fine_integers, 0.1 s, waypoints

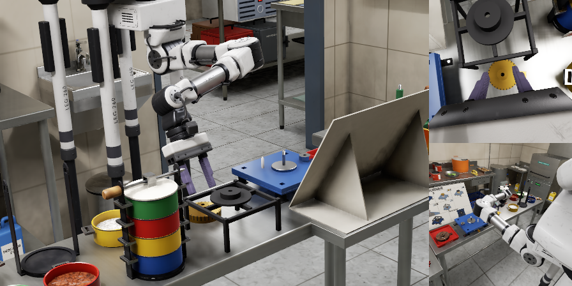R 758 -403 79, 50 -7 -87, -14 -99 0, 51. Camera 1888 -1534 760, -65 68 -34, 74 67 -5
75789,-40293,7865,29902,-2139,8017,5052

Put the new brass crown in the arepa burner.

75796,-40277,7911,29877,-2006,8044,5052
